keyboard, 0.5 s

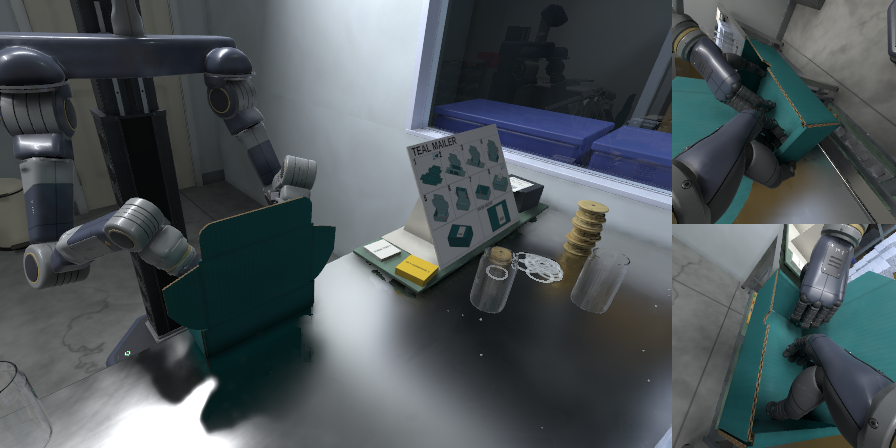R -197 508 540, 8 99 -15, 93 -1 36, 75, tips 13 2 124, 20 93 125, 4 92 125, -13 93 121, -27 91 108. L -69 495 623, 43 88 -23, 73 -18 66, 25, tips 15 -27 123, 21 -66 124, 4 -68 123, -12 -70 122, -28 -72 109. Base. Camera 1275, 2 49 87, 100 -5 0

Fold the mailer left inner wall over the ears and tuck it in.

R> x1 L> d6 w3 k9 e4 x22 thumb 0 -4 -1 index 1 8 -2 middle 0 8 -1 ring 0 7 0 little 0 6 0
